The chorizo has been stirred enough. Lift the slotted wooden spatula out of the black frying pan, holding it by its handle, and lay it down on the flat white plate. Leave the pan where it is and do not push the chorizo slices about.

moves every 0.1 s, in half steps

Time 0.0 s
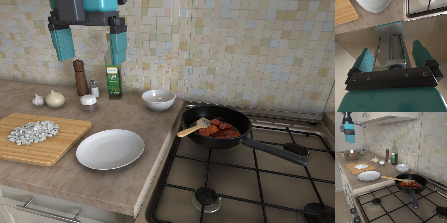C528 R469527350500600500597500477094e448455278

hold
R514510512500502500500
R538526530500504502500
R558542546498506504500
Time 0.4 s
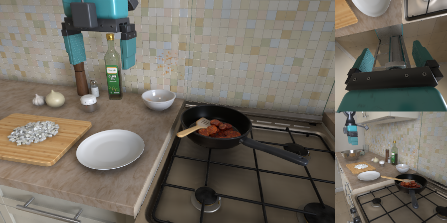C528 R474530354499600500597501475094e449455282

R568548554498510506460
R574552558498512506460
R574554558498512506479
R572554558498512508500
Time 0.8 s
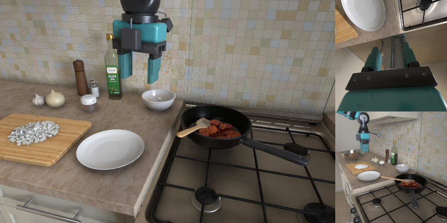C528 R490542366494600498594505467052e460463299

R572556558498512508500
R570556556498512506500
R570560558498514506500
R568564556498514508500
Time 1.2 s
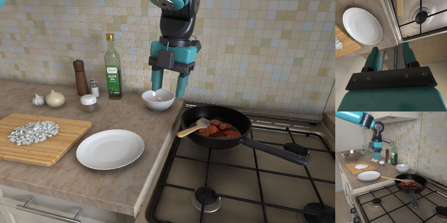C528 R503552377489599497591509459052e474476314

R566566554498512508500
R558570550500510506500
R552578546500510504500
R538578536500508504500
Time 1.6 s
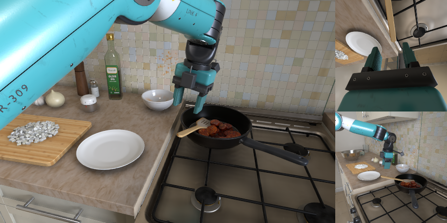C528 R517570388483599496586513451052e487497325

R520568522500504502500
R506544510500502500500
R500522504
hold
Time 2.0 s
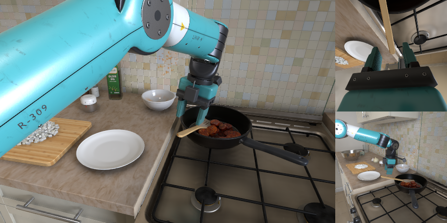C528 R519578390482598496585513450052e490506328

hold
R498502500
R494522500
R488542500
R486552500
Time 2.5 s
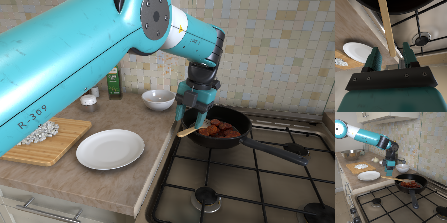C528 R518583390483598497585513450052e490507329

R488546498
R492540498
R494530498500500502460
R496516500500500502460
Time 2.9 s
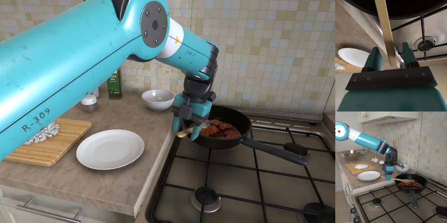C528 R516590390482598497585513450051e490509331

R498508500500500500460
hold
hold
R500500500
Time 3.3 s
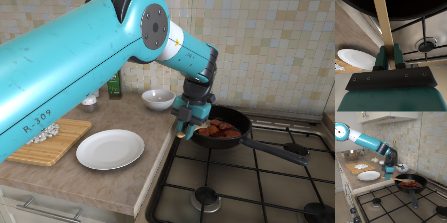C528 R515592390482598497585514450017e489510331

hold
hold
R490494496
R480488494
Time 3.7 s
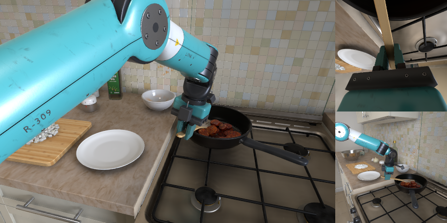C528 R515592390482598497585514450017e489509331

R470478492
R468470490502498498500
R472464490506494492500
R480464494510488486500
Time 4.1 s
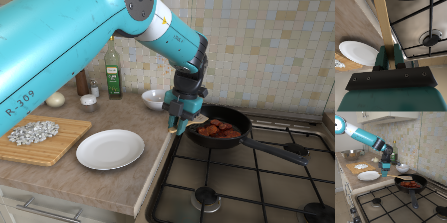C528 R509586388484599498587513452017e484499329

R486464494514484480500
R488466494514482478500
R488466492512484480500
R484464490512486482500
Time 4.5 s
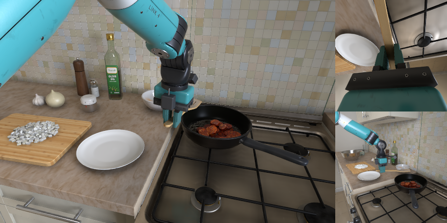C528 R506579387499600507593504463017e476487325

R488474492508492488500
hold
hold
hold
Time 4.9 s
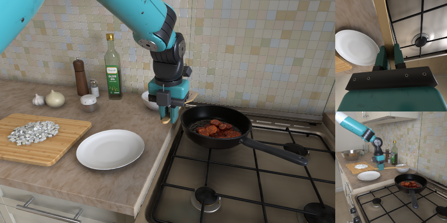C528 R504576386504599510594500467017e473483322

hold
R482496472500488502500
R464494442502474504500
R458494428502466506500
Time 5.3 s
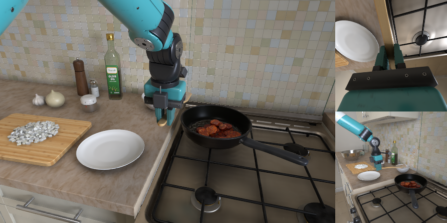C528 R502575382502599510596501473017e472479318

R458502432500464506500
R458508436500462506500
R460514438500462506500
R466522442500462506500
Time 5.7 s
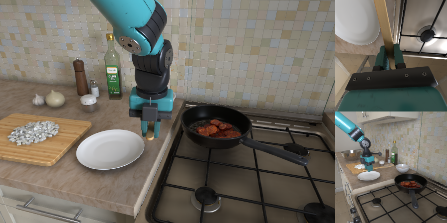C528 R492577366494599511600505503017e470472311

R466530444502462506500
R468542450502462506500
R472552456500464506500
R478562466500466506500
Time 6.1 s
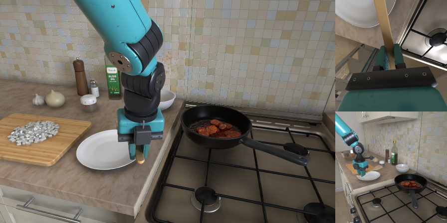C528 R486584356488599510596509528017e471472310

R484566476500472504500
R492560488500484502500
R498552496500492500500
R500538500
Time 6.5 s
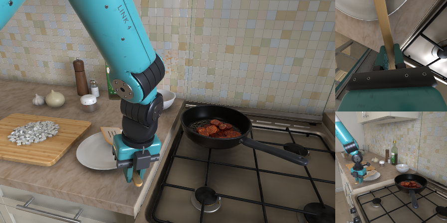C528 R483597352484598507589511544017e476479317

R500528500
R500514500
hold
hold
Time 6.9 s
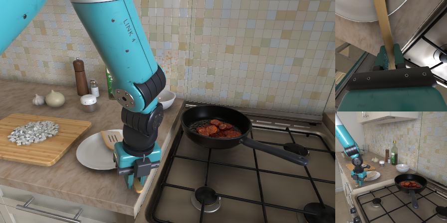C528 R483602352484598507589511544017e477482319

hold
R500500500500500500528
hold
hold
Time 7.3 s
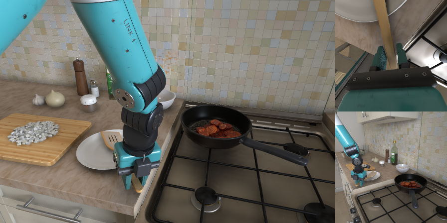C528 R483602352484598507589511544038e477482319

hold
R500492500
R500464500
R500432500500500500540
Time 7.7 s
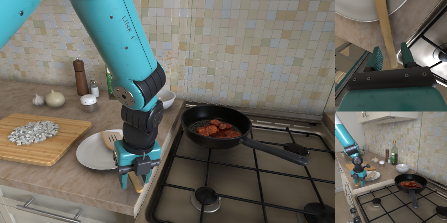C528 R483601352484598507589511544045e476480317

R500406500500500500540
R500396500500500500528
R500398498
R500418500
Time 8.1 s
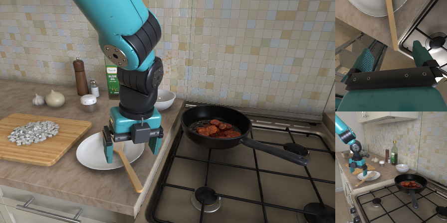C528 R483580352485598508589511544094e469468305

R498454500
hold
R500500500
hold
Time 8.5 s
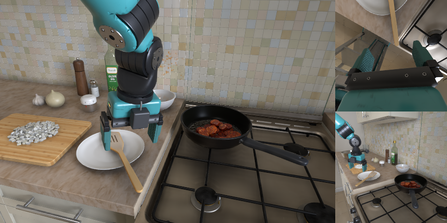C528 R483572352484598508589511544094e466465301

hold
hold
hold
hold
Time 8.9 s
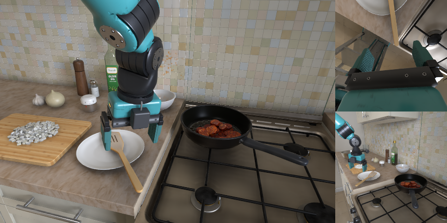C528 R483572352484598508589511544094e467465301

hold
hold
hold
hold
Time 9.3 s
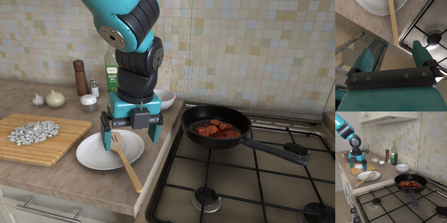C528 R483572352484598508589511544094e467465301

hold
hold
hold
hold
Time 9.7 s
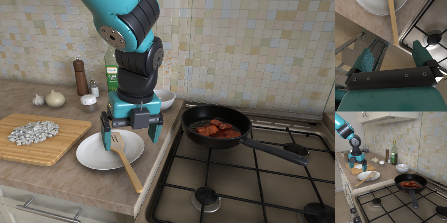C528 R483572352484598508589511544094e467465301

hold
